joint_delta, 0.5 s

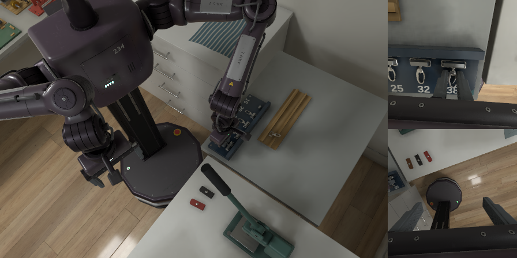R joints 149 34 -118 110 -84 46 156, 415 -157 378, 0 0 -100, 0 -100 0, 110. L joints 97 44 -122 112 -63 -5 -13, 405 191 29, -1 0 -100, 20 -98 0, 15. Torso joints 810. Base. Camera 790 -106 1090, -42 20 -88, 61 79 -11

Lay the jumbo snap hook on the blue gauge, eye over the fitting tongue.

L494498498495506497496512 B500500500
